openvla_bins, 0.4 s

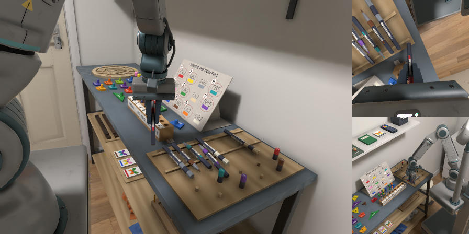R -67 5 652, -8 85 52, -99 0 -14, 12. Base. Camera 391, 7 -90 -43

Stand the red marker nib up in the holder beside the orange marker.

114 101 148 178 155 143 0 128 128 128
